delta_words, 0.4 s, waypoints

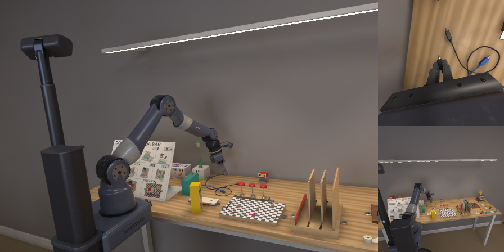R 141 557 1569, 30 95 -1, 0 -1 -100, 11. Base. Camera 618, -2 18 98, 100 10 0

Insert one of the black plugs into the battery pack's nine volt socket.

R left 126 up 24 away 38 ccw 27 tipleft 1 close 11 B500500500
